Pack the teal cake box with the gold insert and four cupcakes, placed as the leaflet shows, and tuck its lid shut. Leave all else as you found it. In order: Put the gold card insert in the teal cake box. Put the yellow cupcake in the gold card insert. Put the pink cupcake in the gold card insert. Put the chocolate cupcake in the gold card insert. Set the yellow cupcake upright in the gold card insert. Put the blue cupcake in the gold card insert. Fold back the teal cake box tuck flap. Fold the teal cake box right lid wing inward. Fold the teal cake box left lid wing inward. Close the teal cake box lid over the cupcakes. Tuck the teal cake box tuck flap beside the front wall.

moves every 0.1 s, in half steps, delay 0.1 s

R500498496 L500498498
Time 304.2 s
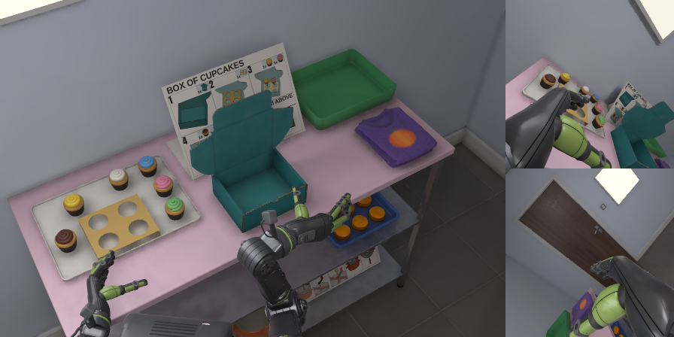C548 R539768471523507597597499477096t515488623i521606624m504606625r487607622l472604602e520840438 L425812450566515574575500433096t515512623i521394624m504394625r487393622l472396602e388863354

hold
Li501500500r500511501l500502501
Li502500500m501500500r500542494l502524507
Lm502500500r502564467l506554496
Lr503553448l507562468
Li501500500r502525453l504539454
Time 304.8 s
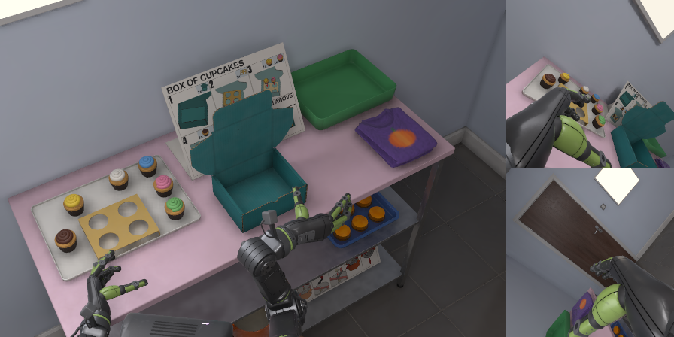C548 R539768471523507597597499477096t515488623i521606624m504606625r487607622l472604602e520840438 L425812450566515574575500433096t515512623i523395624m505394625r488435615l474421609e389863354

Ll502513462
Ll500499483
Lr500499497
Lr500500498l501500498
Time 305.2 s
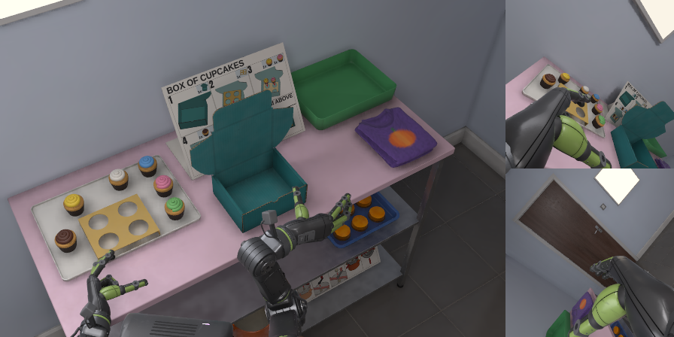C548 R539768471523507597597499477096t515488623i521606624m504606625r487607622l472604602e520840438 L425812450566515574575500433096t515512623i524395624m506394625r490460568l478461562e389863354

Ri501500500r500489501l500498501 Ll501500499
Ri502500500m501500500r500458494l502476507
Rm502500500r502436467l506446496
Rm502500500r503448447l507438468
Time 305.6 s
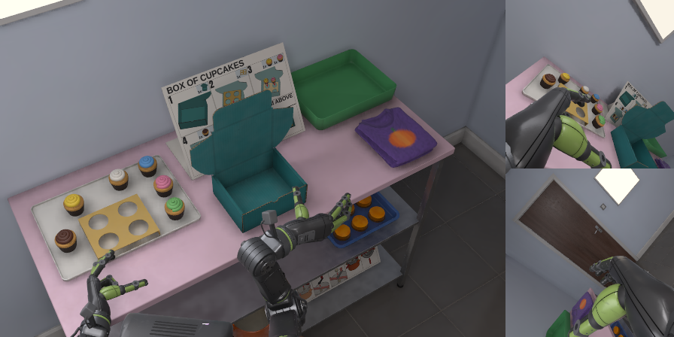C548 R539768471523507597597499477096t515488623i522605624m504606625r487579621l473591608e520840438 L425812450566515574575500433096t515512623i524395624m506394625r490460566l479461560e389863354

Ri501500500r502476454l504461454
Rr501496475l502487462
Rr500500493l500501483
hold
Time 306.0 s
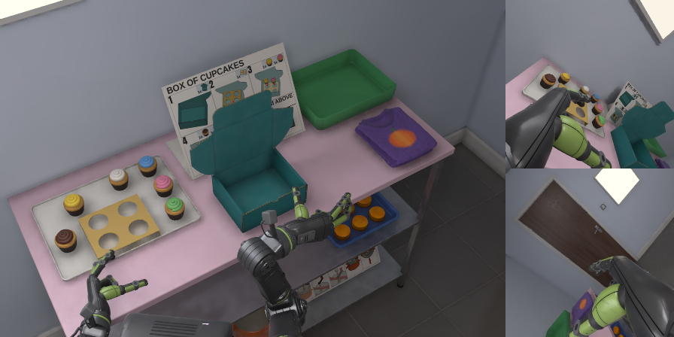C548 R539768471523507597597499477096t515488623i524605624m506606625r490540569l478539563e520840438 L425812450566515574575500433096t515512623i524395624m506394625r490460566l479461560e389863354

Rr500500498 B502497500
Rl501500499 B506491499
B511482499
B517473499
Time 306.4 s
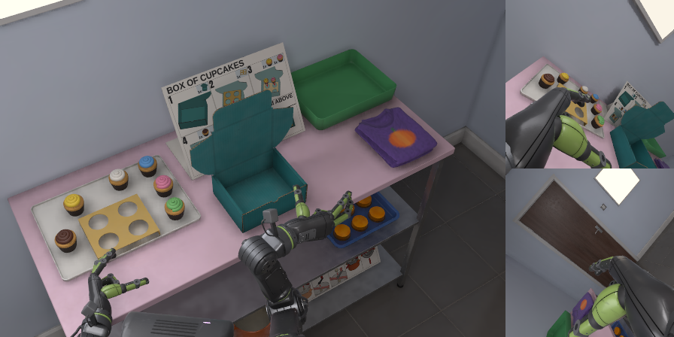C548 R540768473523506597597499477096t515488623i524605624m506606625r490540566l479539560e521840439 L427812452566514574574500433096t515512623i524395624m506394625r490460566l479461560e390863356

B522465498
R505502507 B526458497
B530452497
B533448497
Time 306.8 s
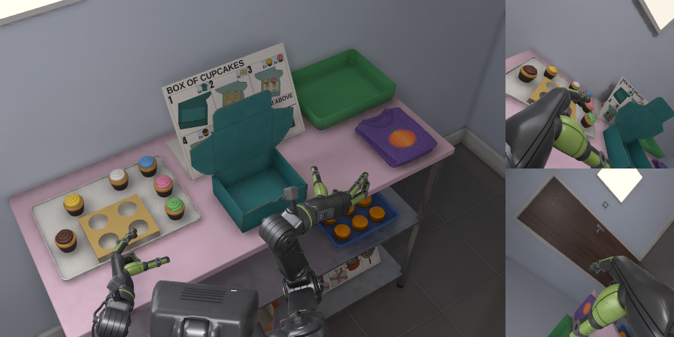C548 R553768489524507597597499476096t515488623i524605624m506606625r490540566l479539560e532840453 L439812469567515573574500433096t515512623i524395624m506394625r490460566l479461560e400863370

B534445497
B534445496
B534445496
B534447497
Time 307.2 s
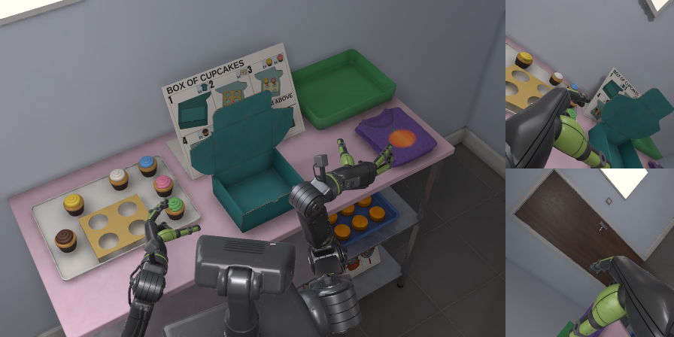C548 R571768512525507597597499475096t515488623i524605624m506606625r490540566l479539560e549840476 L457812493567515572573500432096t515512623i524395624m506394625r490460566l479461560e416863394

B531450497
B528455497
B524461498
B520469498
